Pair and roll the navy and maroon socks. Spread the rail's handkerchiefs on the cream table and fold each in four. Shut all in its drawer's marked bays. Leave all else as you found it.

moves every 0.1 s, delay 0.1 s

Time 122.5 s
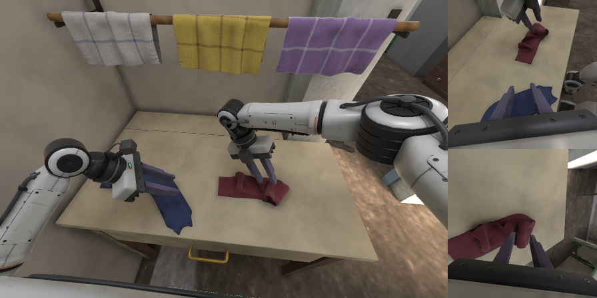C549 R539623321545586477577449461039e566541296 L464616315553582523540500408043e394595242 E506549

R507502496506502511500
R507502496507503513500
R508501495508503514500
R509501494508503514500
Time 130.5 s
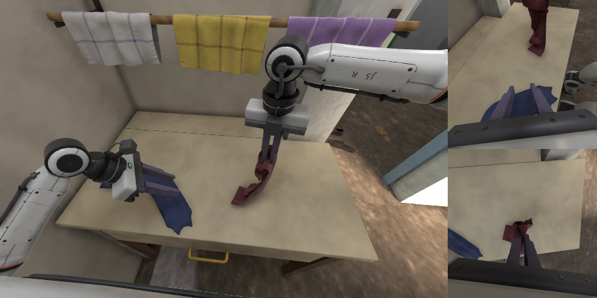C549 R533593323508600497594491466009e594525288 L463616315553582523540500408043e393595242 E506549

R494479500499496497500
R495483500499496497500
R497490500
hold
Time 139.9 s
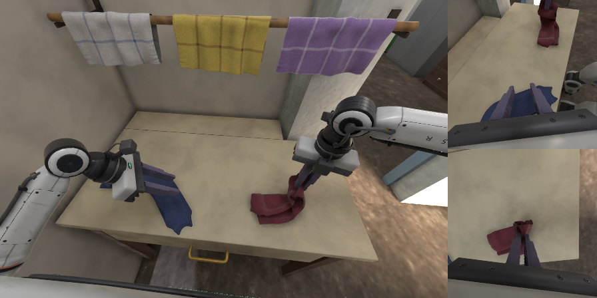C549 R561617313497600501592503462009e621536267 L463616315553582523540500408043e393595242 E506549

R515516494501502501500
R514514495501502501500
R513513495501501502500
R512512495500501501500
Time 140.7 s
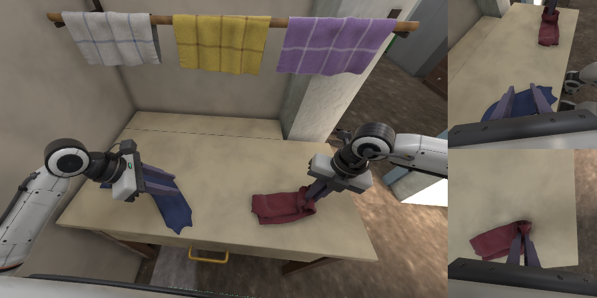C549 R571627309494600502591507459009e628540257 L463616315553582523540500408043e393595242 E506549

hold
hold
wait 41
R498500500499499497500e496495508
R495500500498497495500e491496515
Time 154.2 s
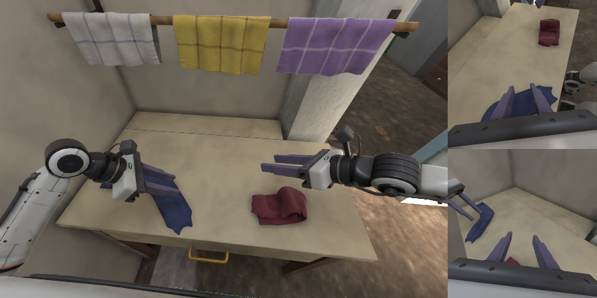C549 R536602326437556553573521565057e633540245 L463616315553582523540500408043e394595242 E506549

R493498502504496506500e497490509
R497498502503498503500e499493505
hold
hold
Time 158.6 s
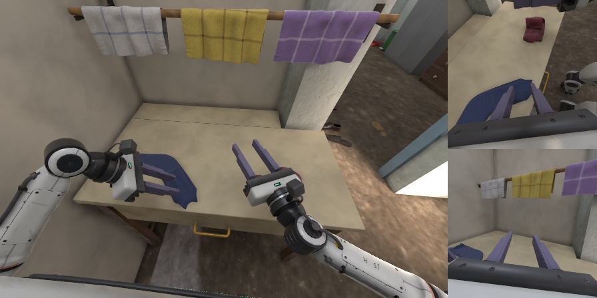C549 R518593335466504594594511533057e606595234 L463616315553582523540500408043e394595242 E506549

R524538495488510492500e486513474
R521536492488508493500e488510477
R518531491489507493500e489508480
R515525491491505494500e491506484
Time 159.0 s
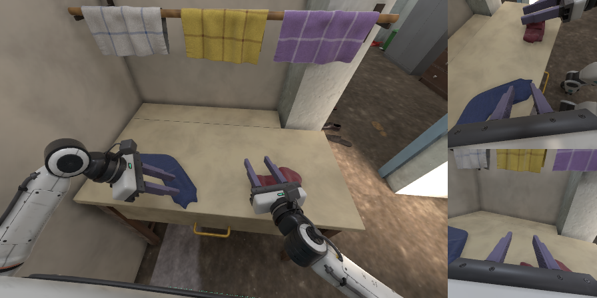C549 R529610332482524595598504518057e600601223 L463616315553582523540500408043e394595242 E506549

R510519492493503496500e494504488
R507513494495502498500e496502492
R504507497498501499500
hold
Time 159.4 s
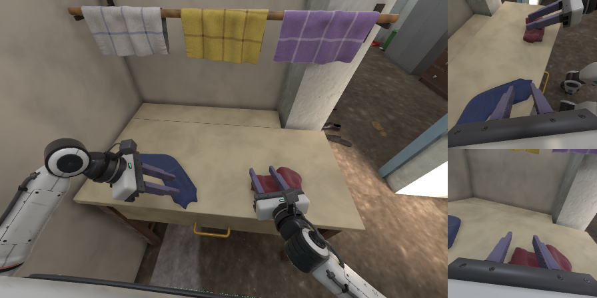C549 R533617329487534593599501513057e597603217 L463616315553582523540500408043e394595242 E506549

hold
hold
R499504501
R499509501500501500500
R499513500
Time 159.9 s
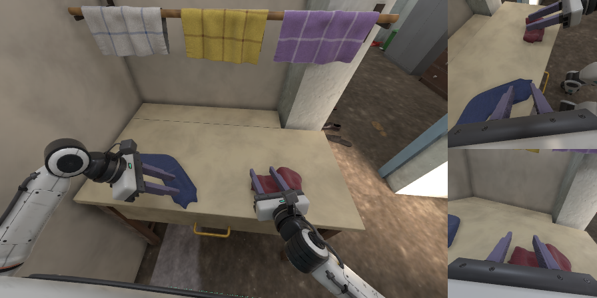C549 R533618330487534593599500513057e597603217 L463616315553582523540500408043e394595242 E506549

R499515500
R499516501
R499517501501501500500
R499516501
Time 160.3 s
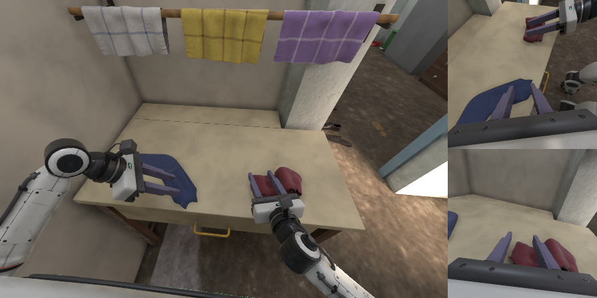C549 R533624330488534593599500512057e595604215 L463616315553582523540500408043e394595242 E506549

R499515501
R499513501
R499511500
R500506500
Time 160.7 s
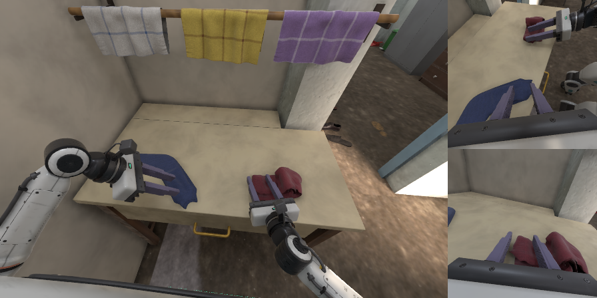C549 R532631330489533594599500512057e592605213 L463616315553582523540500408043e393595242 E506549

R500502500
hold
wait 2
R500501500
R500502500
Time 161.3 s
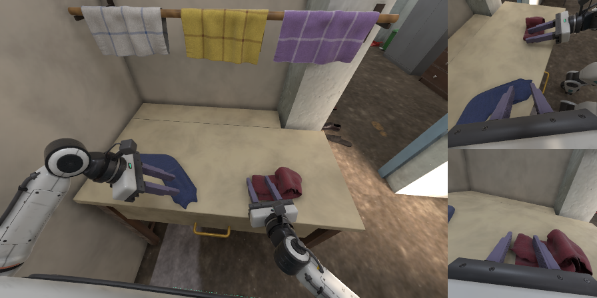C549 R532633330489533594599500512057e592605213 L463616315553582523540500408043e394595242 E506549

R500503500
R500503500500501500500
R500503500
R500503500
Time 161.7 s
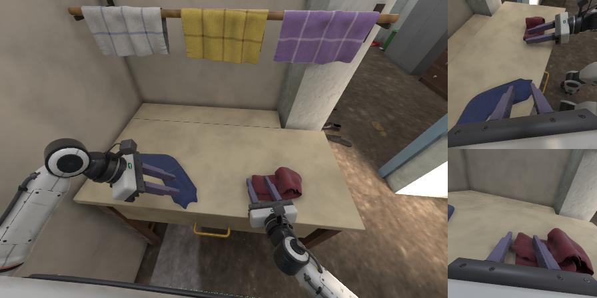C549 R532634330490533594599500511057e591606213 L463616315553582523540500408043e394595242 E506549

R501503500
R500503500
R500504500
R500505500500500500500
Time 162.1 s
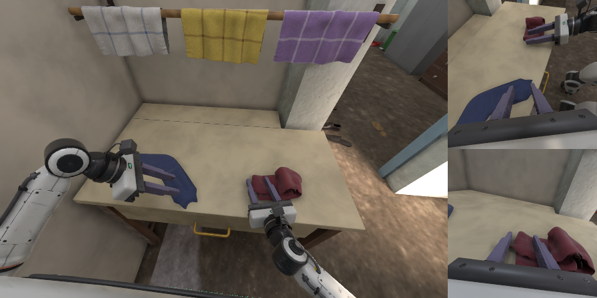C549 R532635330490533594599500511057e590606213 L463616315553582523540500408043e394595242 E506549

R500506500
R500500500
hold
hold
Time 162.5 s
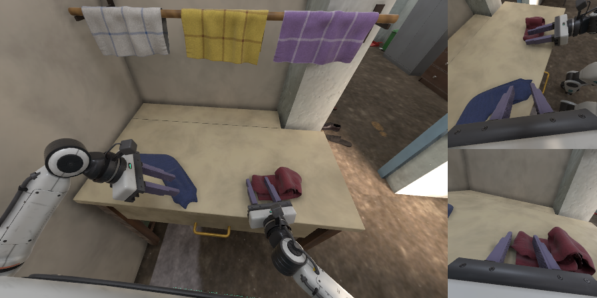C549 R532635330490532594599499511057e590606213 L463616315553582523540500408043e394595242 E506549

hold
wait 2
R501502500500499499500
R501503500500498498500
R500503500500498497500
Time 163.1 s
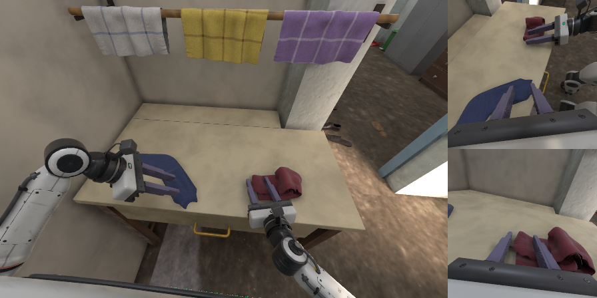C549 R532635330489532594599499511057e591606213 L464616315553582523540500408043e394595242 E506549

R500503500500499497500
hold
hold
R501503501
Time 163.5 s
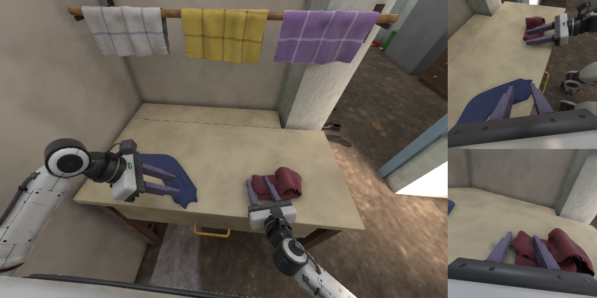C549 R532635330489532594599495513057e591606213 L463616315553582523540500408043e394595242 E506549

R501504501499500500490
R502504501499500500490
R504504501499500500490
R505504501
R506504501
R503504500499500500490
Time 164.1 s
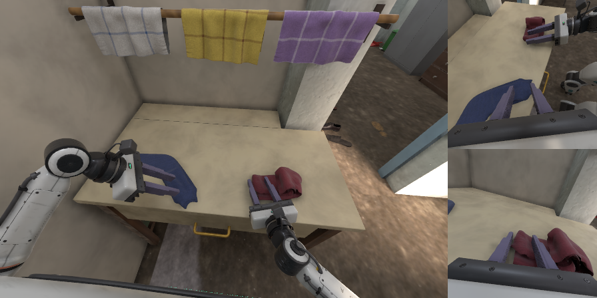C549 R533635331488532594599495514051e592605213 L464616315553582523540500408043e394595242 E506549

R504504501499500500490
R505504500499500500490
R506504500
R506504500
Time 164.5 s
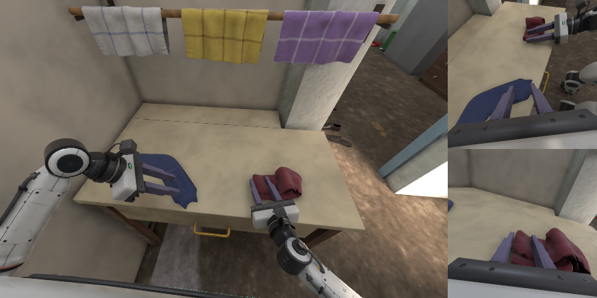C549 R534635331488531594599495514046e593605213 L464616315553582523540500408043e394595242 E506549

R506504501
R506504501
R504504500498501501490
R505504500498501501490
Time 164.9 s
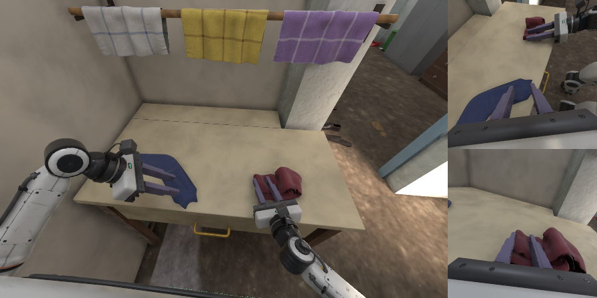C549 R536635331488531594599494514036e594604213 L463616315553582523540500408043e394595242 E506549

R503504500498500500490
R503504500499500500490
R501505499499500501491
R500505499498500501492
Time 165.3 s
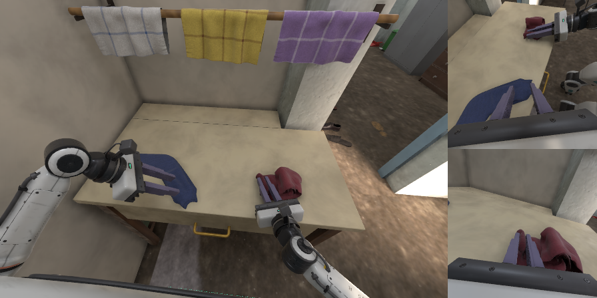C549 R537635331489532594599495513017e595604213 L463616315553582523540500408043e394595242 E506549

R499505499498500500495
R499505499499500500495
hold
hold
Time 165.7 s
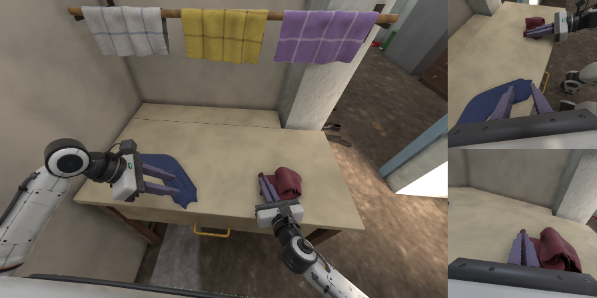C549 R538635331489531594599495513006e595604213 L463616315553582523540500408043e394595242 E506549

hold
R500499500499499501500
R500493501500499501500
R500486503502499502500
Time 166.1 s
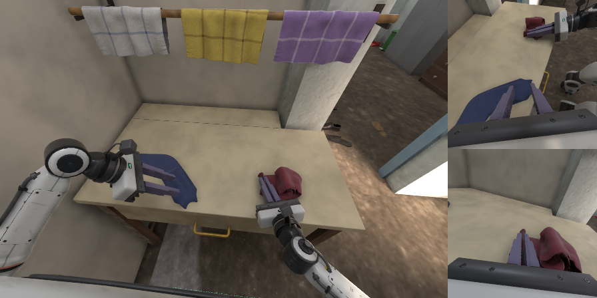C549 R538634331488531594599496514006e596603213 L463616315553582523540500408043e394595242 E506549

R500481503504499502500
R501479503504499502500
R501479504504499503500
R501479504504499503500
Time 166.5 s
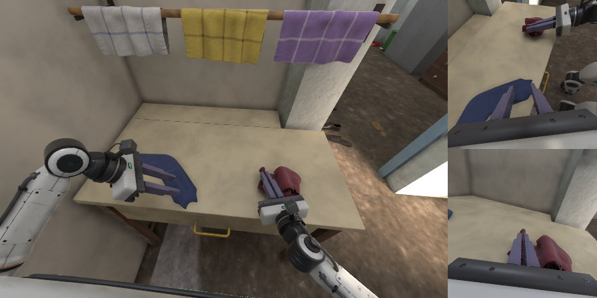C549 R538626332486526595599498515006e598602213 L463616315553582523540500408043e394595242 E506549

R501480503504499502500
R501483503504499502500
R501487502504499502500
R500493501
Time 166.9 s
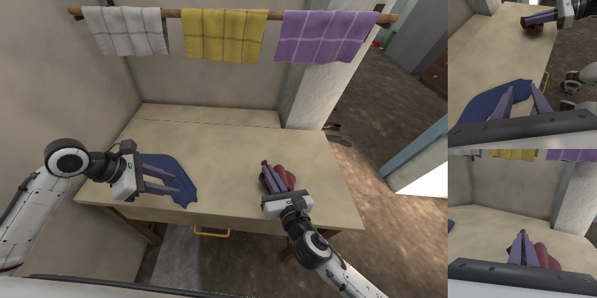C549 R538618334484520597599500517006e600601213 L463616315553582523540500408043e394595242 E506549

hold
hold
hold
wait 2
R500493502
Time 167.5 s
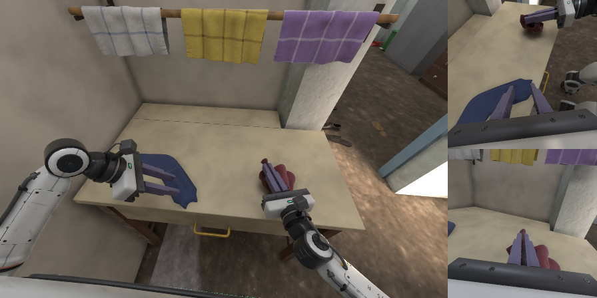C549 R538617334483519597599501517006e600601213 L463616315553582523540500408043e394595242 E506549

R499485503501499500500
R498480504502497500500
R497478504502497501500
R496475504503497501500
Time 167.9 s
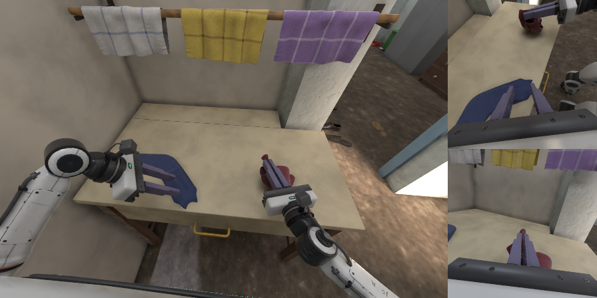C549 R538612335481517597598500519006e602600215 L463616315553582523540500408043e394595242 E506549

R496473505503497501500
R497471506503497501500
R497470506503497501500
R496468506503496501500
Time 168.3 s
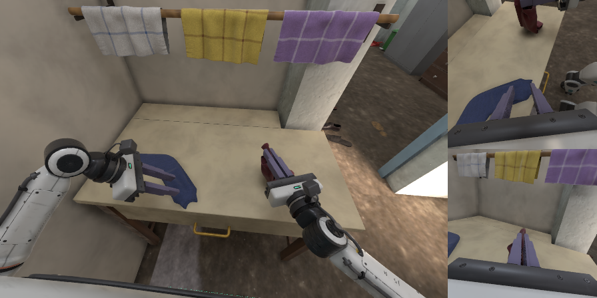C549 R537600337477513596597501523006e606597221 L463616315553582523540500408043e394595242 E506549

R496467506503496501500
R496466506503497501500
R496466507504497501500
R496465507504496501500
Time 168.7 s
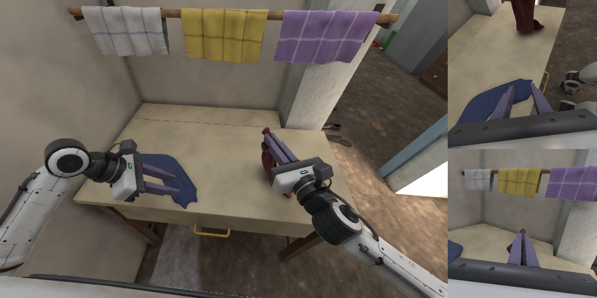C549 R535586340472508596596501528006e611593228 L463616315553582523540500408043e393595242 E506549

R496466506504496501500
R496466506503496501500
R496467506503496501500e505489517
R497468506504496501500
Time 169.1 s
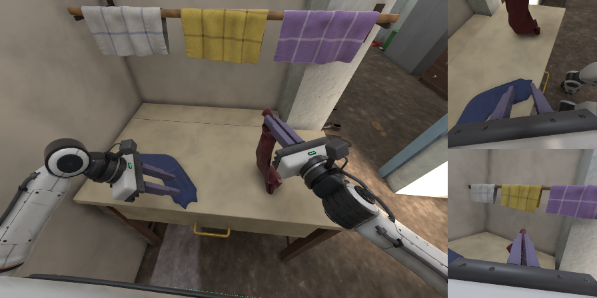C549 R533570343466503594594501534006e614588236 L463616315553582523540500408043e394595242 E506549

R496468505504496501500
R497470505503497501500
R497472505502497501500
R497474505502497501500
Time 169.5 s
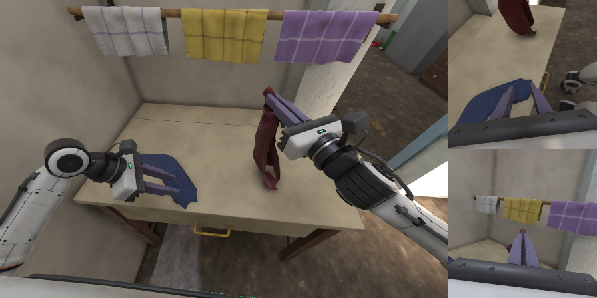C549 R532558345462498592592500538006e616582243 L463616315553582523540500408043e394595242 E506549

R498477504503498501500
R498480504503498501500
R498483503502498501500
R499490502
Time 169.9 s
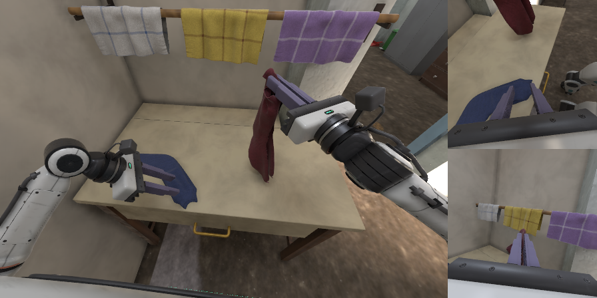C549 R530546347458494591591500542006e618578249 L463616315553582523540500408043e394595242 E506549

hold
hold
hold
hold
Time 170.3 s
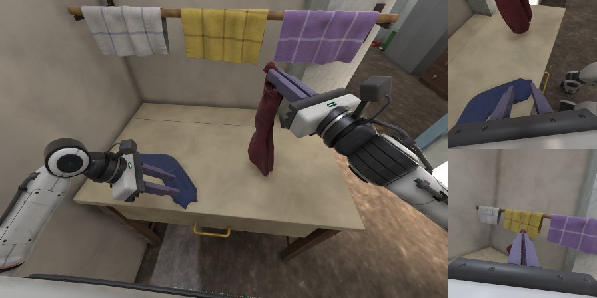C549 R530544348458493590590500543006e618576250 L463616315553582523540500408043e394595242 E506549

hold
hold
hold
hold
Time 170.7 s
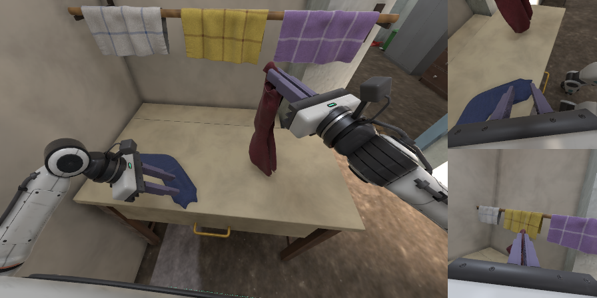C549 R530544348458493590590500543006e618576250 L463616315553582523540500408043e394595242 E506549

hold
hold
hold
hold
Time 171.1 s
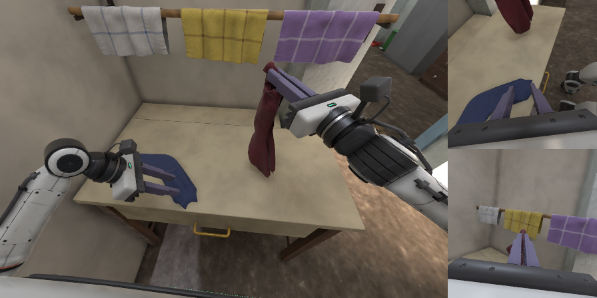C549 R530544348458493590590500543006e618576250 L463616315553582523540500408043e394595242 E506549

hold
hold
hold
hold
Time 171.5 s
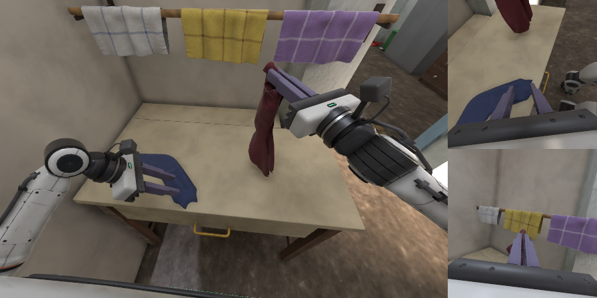C549 R530544348458493590590500543006e618576250 L463616315553582523540500408043e394595242 E506549

hold
hold
hold
hold
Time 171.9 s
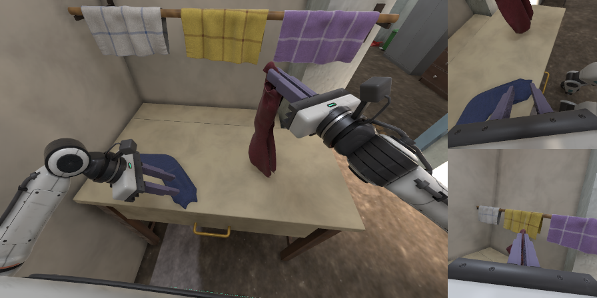C549 R530544348458493590590500543006e618576250 L463616315553582523540500408043e394595242 E506549

hold
hold
hold
hold
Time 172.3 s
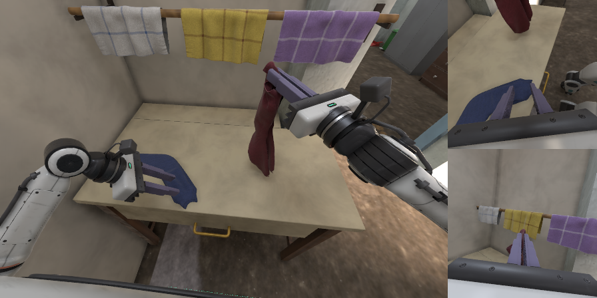C549 R530544348458493590590500543006e618576250 L463616315553582523540500408043e394595242 E506549

hold
hold
hold
hold
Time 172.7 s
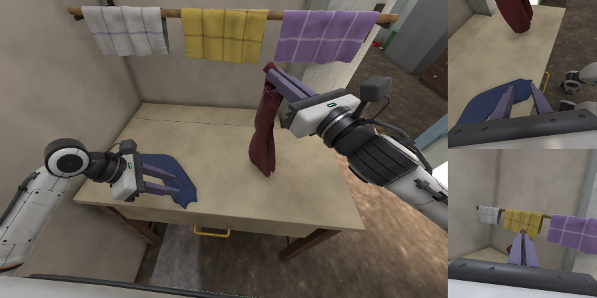C549 R530544348458493590590500543006e618576250 L463616315553582523540500408043e394595242 E506549

hold
R498500500500499501500
R492503504498495506500
R487505509497492512500
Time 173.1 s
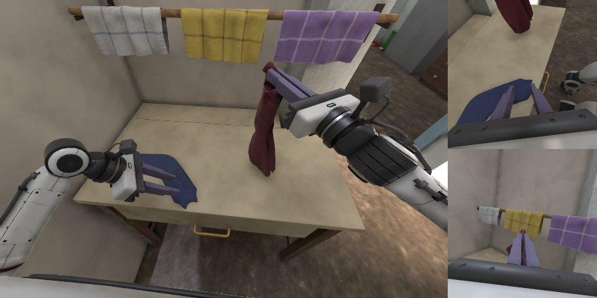C549 R529544348456493590590502544006e618577250 L463616315553582523540500408043e394595242 E506549

R486506511497491516500
R487506510497492516500
R490506509497492516500
R492505508498493517500
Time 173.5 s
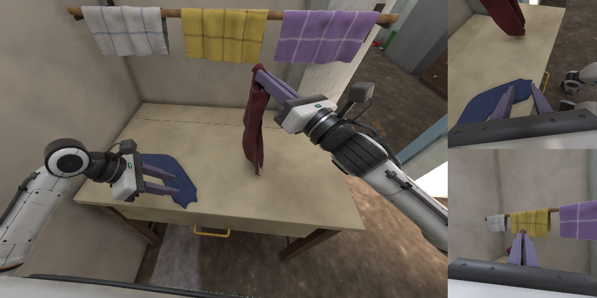C549 R524546353448486584580524554006e613582250 L463616315553582523540500408043e394595242 E506549

R495506507498493517500
R497506507497494517500
R497505505495494516500
R497504502492495515500
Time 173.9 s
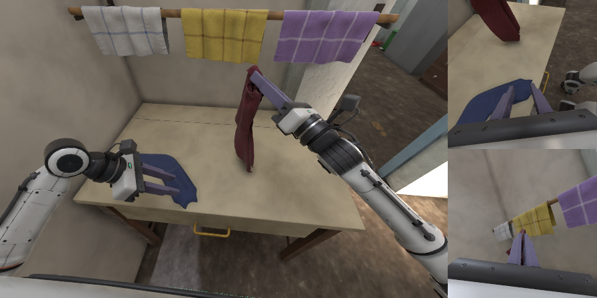C549 R521549356444475579565546560006e605590248 L463616315553582523540500408043e393595242 E506549

R497504499490494514500
R496504498490494513500
R496503498489494513500
R496502498489494513500
